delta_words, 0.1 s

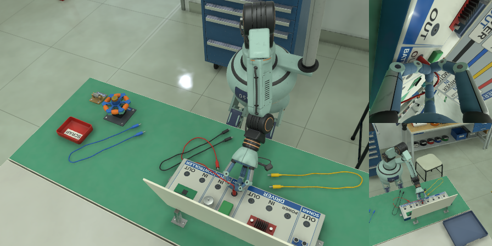R 68 1113 657, -42 54 -73, -26 -84 -48, 0, tips 0 -7 130, 8 2 135, -8 2 135. Base. Camera 1191, -7 75 66, 100 9 0

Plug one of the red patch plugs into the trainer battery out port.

R left 1 down 14 tipaway 2 open 21t500513488i470485469m529487469
